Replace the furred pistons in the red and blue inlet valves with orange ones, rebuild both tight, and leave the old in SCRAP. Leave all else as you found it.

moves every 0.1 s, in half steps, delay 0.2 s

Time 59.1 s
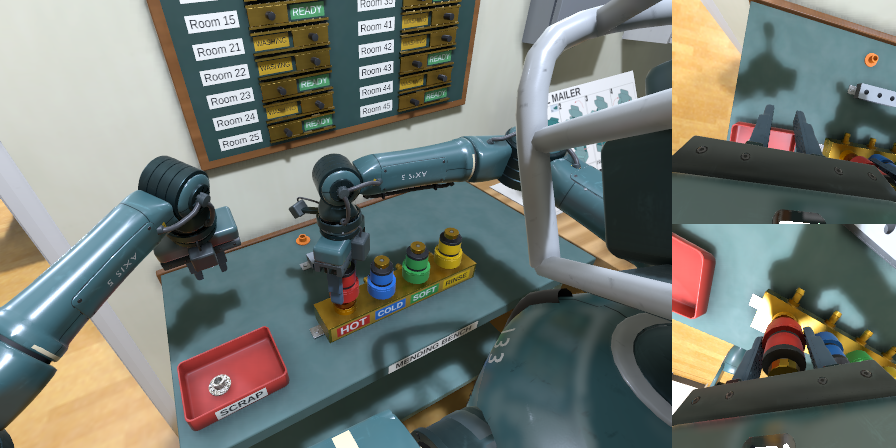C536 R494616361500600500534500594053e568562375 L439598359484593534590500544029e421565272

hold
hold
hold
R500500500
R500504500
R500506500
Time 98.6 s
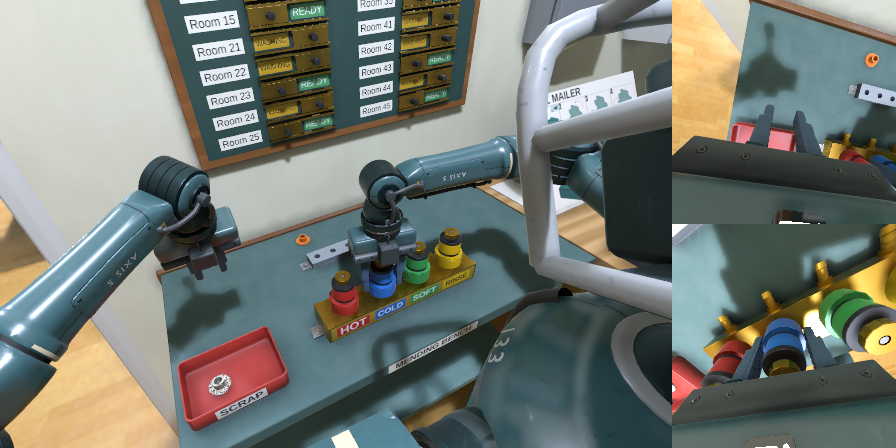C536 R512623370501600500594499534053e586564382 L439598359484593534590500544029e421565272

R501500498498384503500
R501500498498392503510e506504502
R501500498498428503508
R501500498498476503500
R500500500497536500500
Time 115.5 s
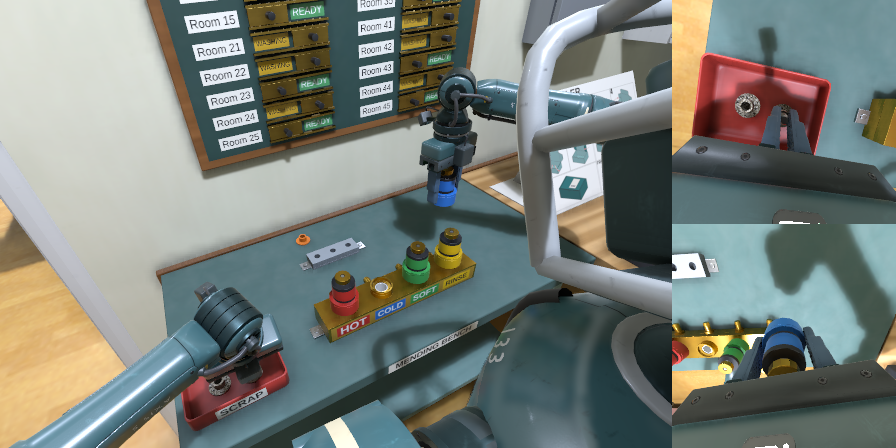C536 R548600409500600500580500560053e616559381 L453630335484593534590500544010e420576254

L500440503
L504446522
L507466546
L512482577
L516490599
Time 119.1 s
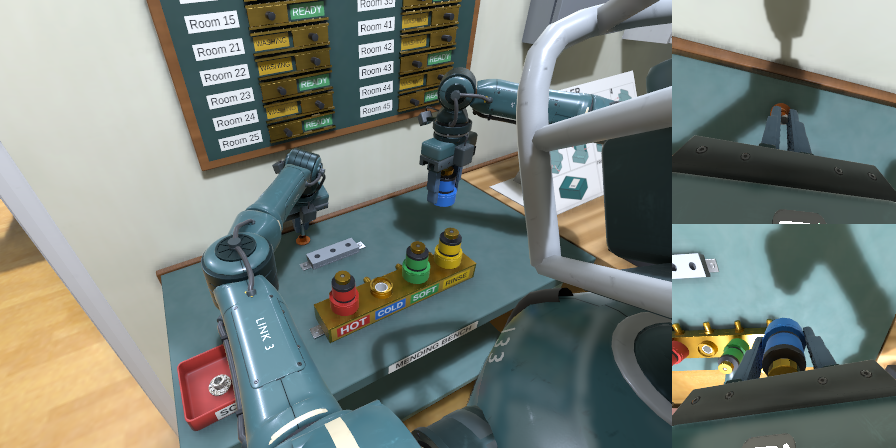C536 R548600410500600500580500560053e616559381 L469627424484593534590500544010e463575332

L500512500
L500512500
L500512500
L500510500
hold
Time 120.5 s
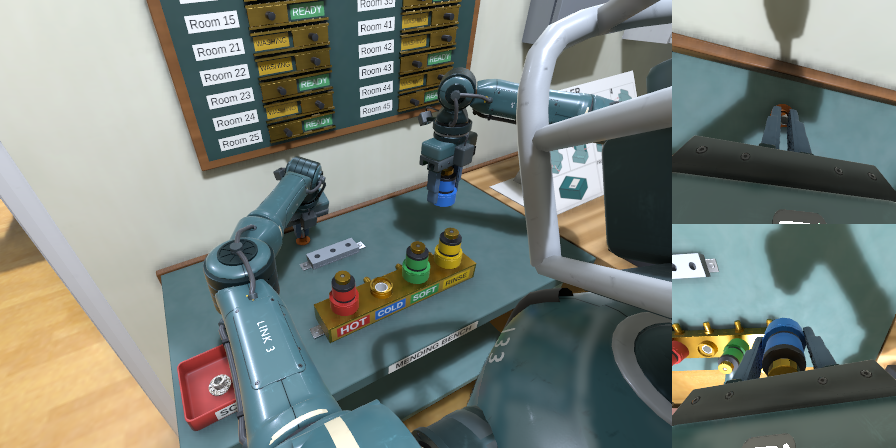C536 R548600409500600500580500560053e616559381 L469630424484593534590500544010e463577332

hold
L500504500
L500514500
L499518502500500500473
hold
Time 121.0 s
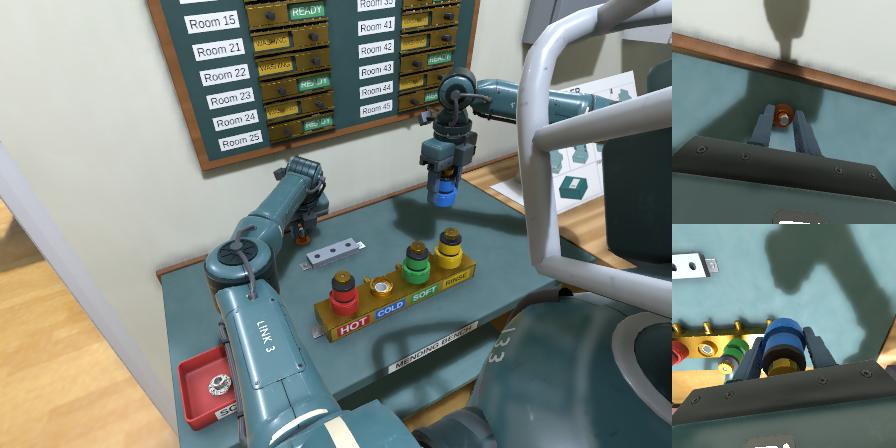C536 R548600409500600500580500560053e616559381 L468630424484593534590500544027e463577332

hold
hold
hold
hold
L501492498
L501478498
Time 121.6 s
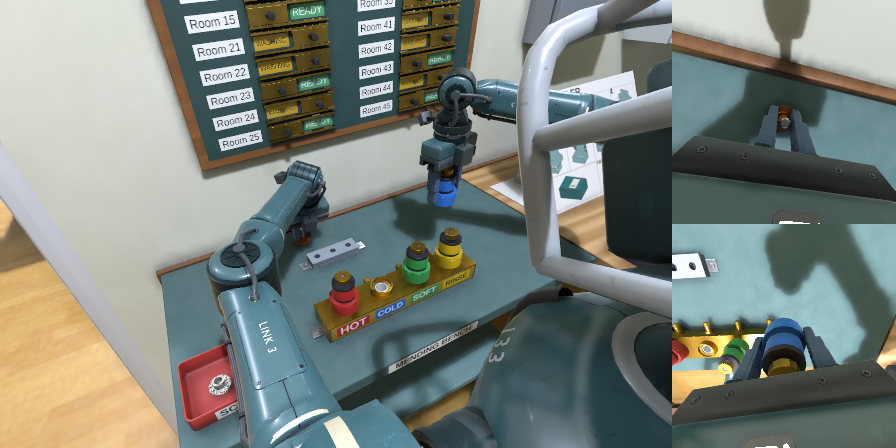C536 R548600409500600500580500560053e616559381 L468633425484593534590500544018e464578332

L501456498
L505440493
L519432477
L536432459
L546434444
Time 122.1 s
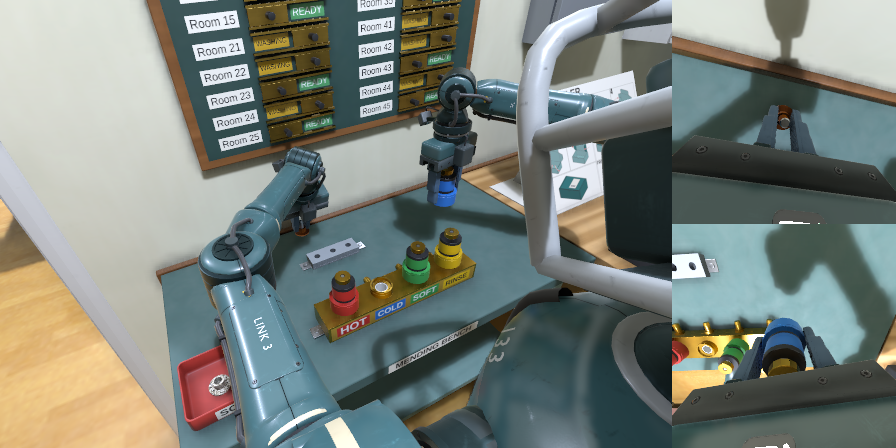C536 R548600410500600500580500560053e616559381 L469623423484593534590500544018e463574331

L552436436
L555442431
L558446428
L562452426
L563456424
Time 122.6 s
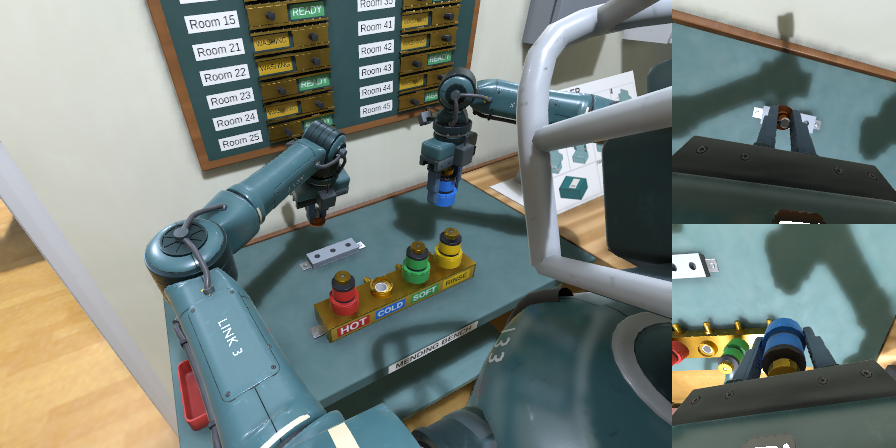C536 R548600409500600500580500560053e616559381 L482607408483592535590500544018e453564325

L563462424
L564468423
L566482419
L566496419
L559514429
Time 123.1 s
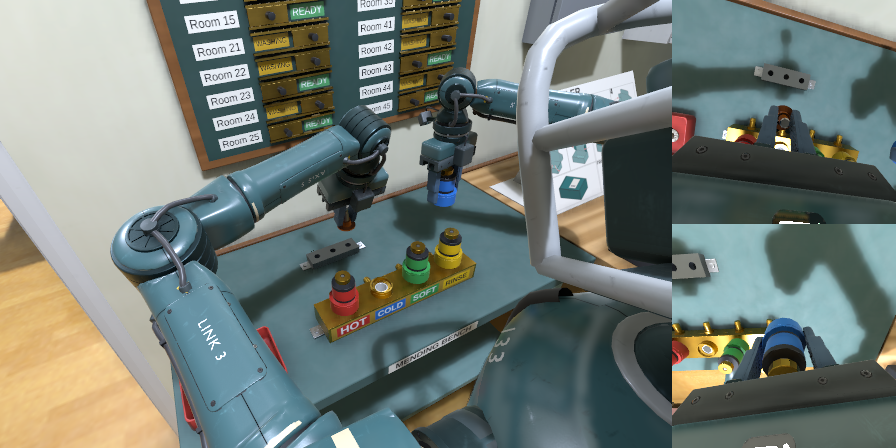C536 R548600410500600500580500560053e616559381 L498597387483592535590500544018e450557320

L550534440
L535554456
L524564473
L512554486
L505536493
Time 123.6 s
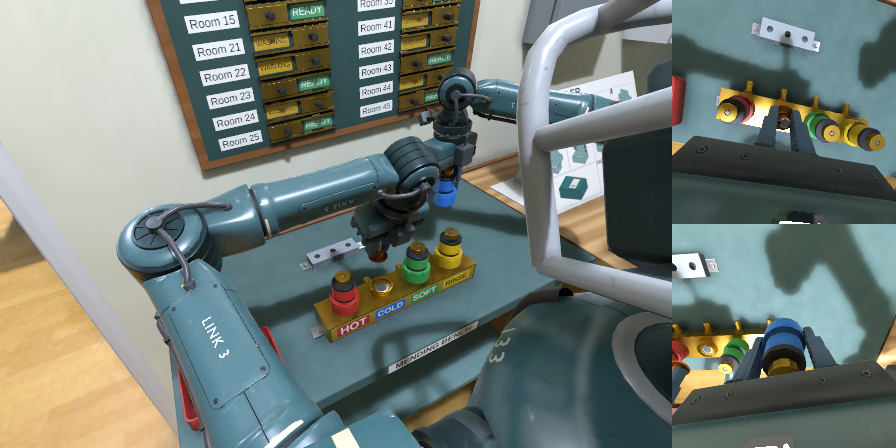C536 R548600409500600500580500560053e616559381 L510605372483592534590500544018e451557321

L501518498
hold
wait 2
L500502500
L500506500
L500510500
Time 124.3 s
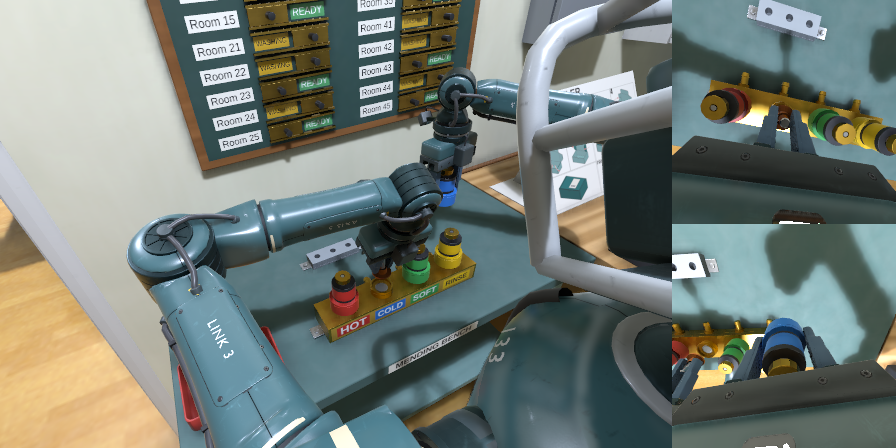C536 R548600409500600500580500560053e616559381 L512611371484593534590500544018e451561322

L500512500
L501512498
L501510498
L500510500
L500512500
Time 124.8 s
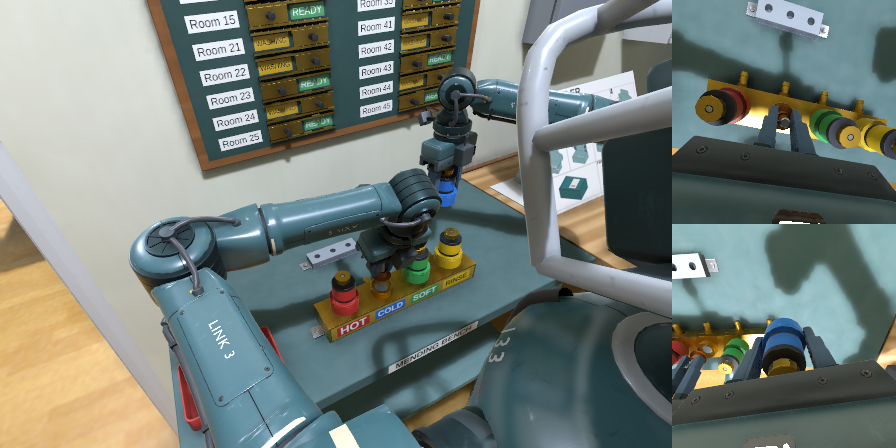C536 R548600410500600500580500560053e616559381 L512614371484593534590500544018e451562323

L500512500
L500510500
L500510500
L501512498
L501512498
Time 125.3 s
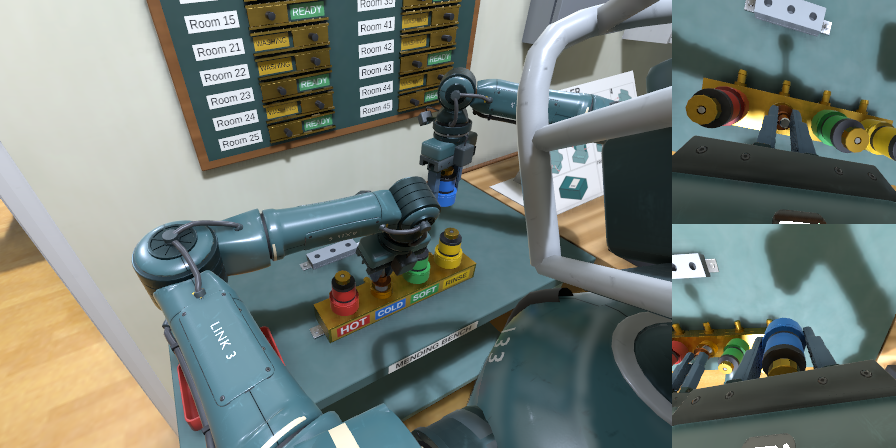C536 R548600410500600500580500560053e616559381 L512617371484593534590500544018e451563323

L500512500
L500510500
L500510500
L500508500
L500508500
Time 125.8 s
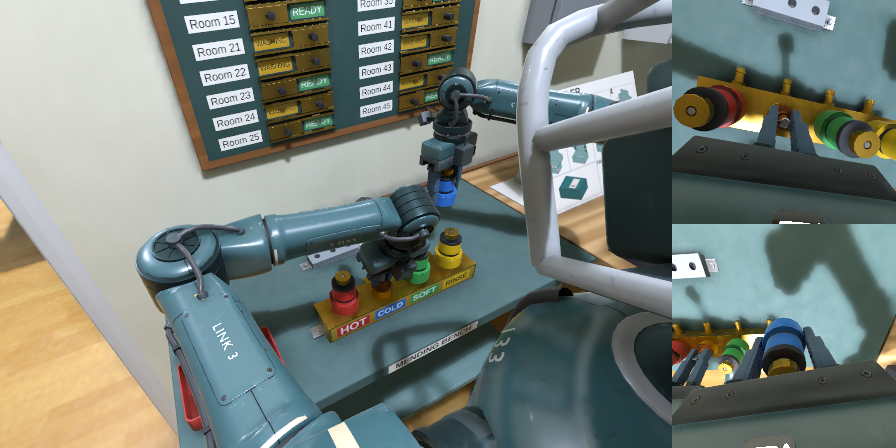C536 R548600409500600500580500560053e616559381 L512620371484593534590500544018e451565323

hold
hold
L500500500
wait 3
L500500500500500500511
hold
hold
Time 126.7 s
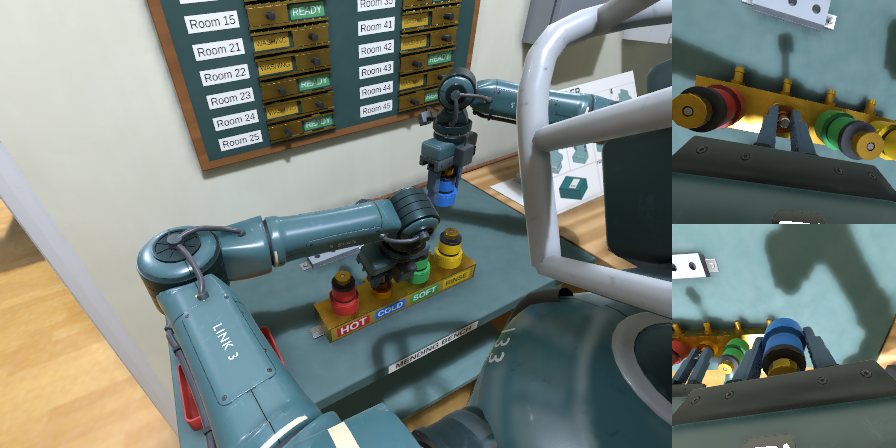C536 R548600409500600500580500560053e616559381 L512621371484593534590500544018e451565323

hold
L500496500
L500486500
L498466499
L496438499
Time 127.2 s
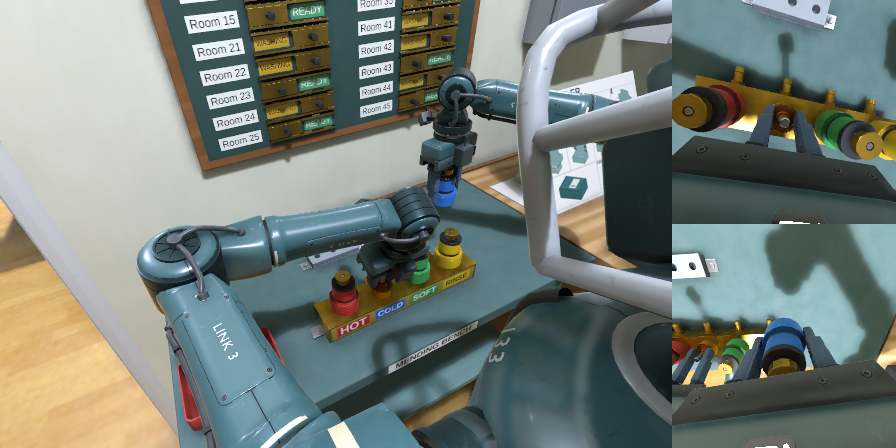C536 R548600410500600500580500560053e616559381 L512621371484593534590500544029e451565323

R498498496 L483420500
R489494488 L460416498
R475490473 L435426496
R457486453 L413442495
R444484437500496500500 L401458494
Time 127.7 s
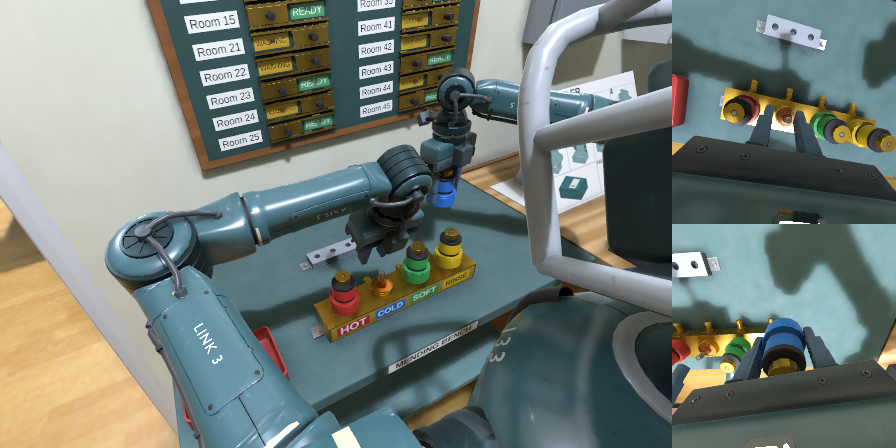C536 R547599408500600500580500560053e616559381 L506603370484593534590500544029e449558319

R434486424500486500500 L394470494
R430490419500476500500 L390482494
R428496418500472500500 L387494494
R427504420499472502500 L390502494
R429516421499474502500e433496495 L399510495
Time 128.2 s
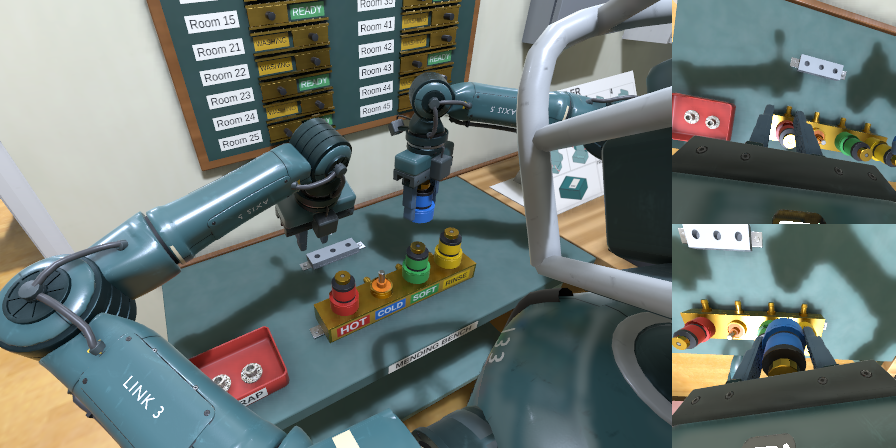C536 R531597390500600500572499569053e606556382 L479594369484593534590500544029e434557303

R434530427500474500500e439502494 L417516496
R446546440500472500500e449514496 L446520497
R461562458499472502500 L472518498
R480576476499474502500 L490510500
R492574490500474500500 L497504500
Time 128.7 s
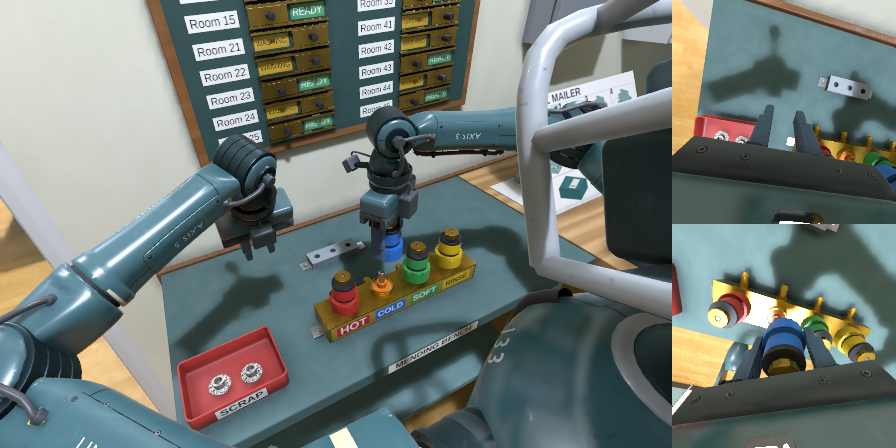C536 R515603373500600501555499584053e589557381 L459597368484593534590500544029e426563289

R500556497500474500500
R500530500499476502500
R502512501
hold
hold
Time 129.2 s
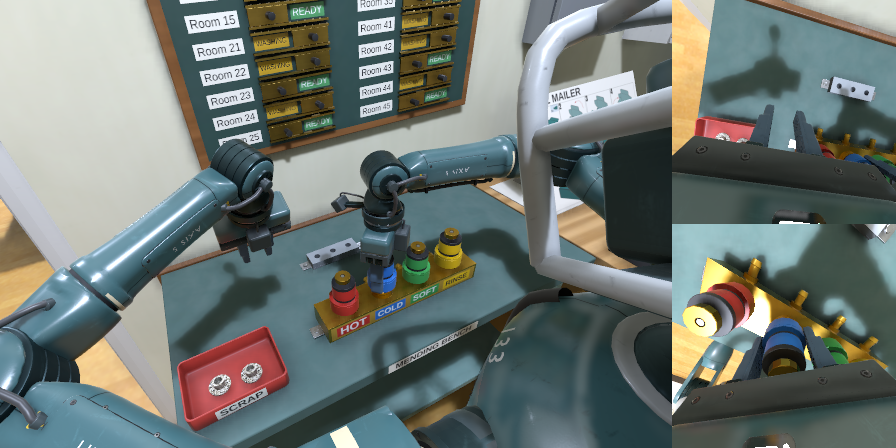C536 R512619369500600500533500594053e586566382 L457598368484593534590500544029e425564288

hold
R500502500
R500506500
R500508500
R500508500
R500508500
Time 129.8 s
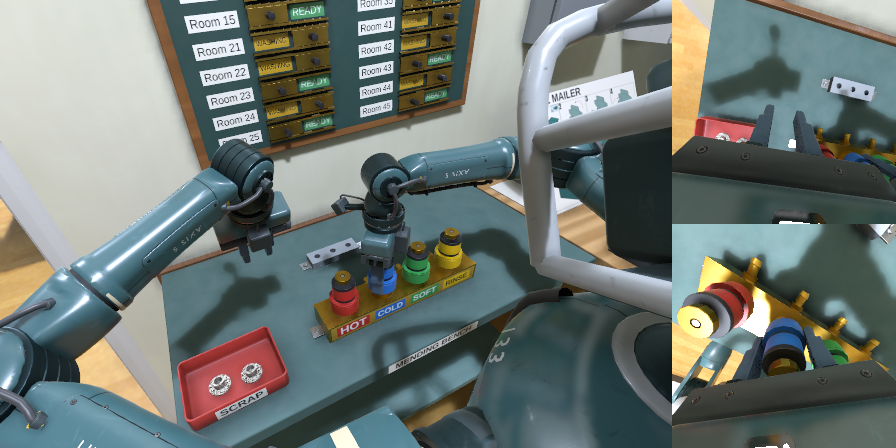C536 R512620370500600499532501595053e587566382 L457598368484593534590500544029e425564288

R500508500
R500508500
R500508500
hold
L500500500
